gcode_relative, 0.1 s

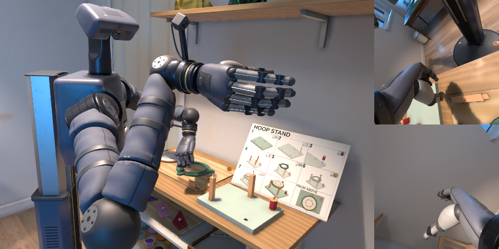R 427 -469 555, 99 -13 0, -13 -99 -7, 96, tips 15 -12 123, 21 106 124, 4 106 125, -13 107 122, -28 104 102. L 357 159 110, 26 1 -97, 53 83 15, 19, tips 15 -23 124, 15 -71 126, 6 -43 74, -10 -41 65, -21 -39 60. Base. Camera 227 -932 600, 11 96 -26, 99 -10 4

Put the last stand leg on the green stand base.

T2 G91 G1 X5.1 Y11.2 Z-7.8 A0.0 B3.5 C-3.9 S19.3
